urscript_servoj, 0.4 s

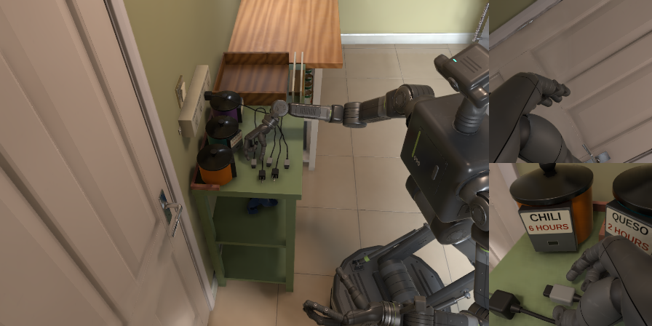R joints 16 42 7 77 78 -60 7, 522 -408 879, 16 67 -72, 97 -22 0, 21, tips 15 22 124, 15 71 125, 6 43 74, -10 40 66, -21 39 59. L joints 1 30 20 122 69 -33 69, 476 300 1141, 55 -82 16, -83 -56 -2, 96, tips 15 12 123, 21 -106 124, 4 -106 125, -13 -107 122, -28 -104 102. Torso joints 324. Base. Camera 675 698 2056, -7 -68 -73, -98 18 -7
servoj([0.2796, 0.7323, 0.1173, 1.3523, 1.3647, -1.0543, 0.1241]) # right
rq_move(200) # right
set_thumb([0.015, 0.022, 0.124]) # right
set_index([0.015, 0.071, 0.125]) # right
set_middle([0.006, 0.043, 0.074]) # right
set_ring([-0.010, 0.040, 0.066]) # right
set_little([-0.021, 0.039, 0.059]) # right
servoj([0.0115, 0.5281, 0.3457, 2.1379, 1.1983, -0.5680, 1.2091]) # left
rq_move(0) # left
set_thumb([0.015, 0.012, 0.123]) # left
set_index([0.021, -0.106, 0.124]) # left
set_middle([0.004, -0.106, 0.125]) # left
set_ring([-0.013, -0.107, 0.122]) # left
set_little([-0.028, -0.104, 0.102]) # left
set_torso([0.324])
set_base([0.000, 0.000, 0.0000])

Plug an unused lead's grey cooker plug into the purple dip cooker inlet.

servoj([0.2811, 0.7105, 0.1061, 1.3296, 1.3535, -1.0307, 0.1042]) # right
set_index([0.015, 0.072, 0.125]) # right
set_middle([0.005, 0.043, 0.074]) # right
set_base([0.000, 0.000, -0.0001])
